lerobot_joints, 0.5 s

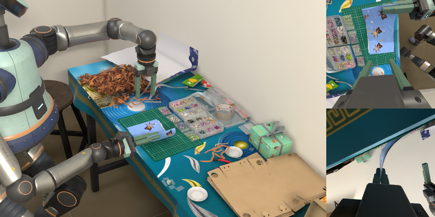R joints 37 17 -68 90 -52 -19 -59, 538 101 820, 73 68 1, -60 63 49, 2. L joints 88 48 -74 98 91 -105 3, 452 240 900, -1 0 -100, -73 -68 1, 52. Torso joints 233. Camera 868 -1152 1808, -20 81 -56, 96 26 4
{"right_j1.pos": 36.7, "right_j2.pos": 17.2, "right_j3.pos": -68.2, "right_j4.pos": 89.7, "right_j5.pos": -52.0, "right_j6.pos": -19.3, "right_j7.pos": -58.6, "right_grip.pos": 2, "left_j1.pos": 87.6, "left_j2.pos": 48.2, "left_j3.pos": -73.8, "left_j4.pos": 98.3, "left_j5.pos": 90.9, "left_j6.pos": -104.7, "left_j7.pos": 3.2, "left_grip.pos": 65, "t1.pos": 232.8}

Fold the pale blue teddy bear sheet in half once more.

{"right_j1.pos": 48.9, "right_j2.pos": 18.3, "right_j3.pos": -83.9, "right_j4.pos": 94.2, "right_j5.pos": -46.9, "right_j6.pos": -32.6, "right_j7.pos": -84.8, "right_grip.pos": 0, "left_j1.pos": 87.6, "left_j2.pos": 48.2, "left_j3.pos": -73.8, "left_j4.pos": 98.3, "left_j5.pos": 90.8, "left_j6.pos": -104.7, "left_j7.pos": 3.2, "left_grip.pos": 65, "t1.pos": 232.8}
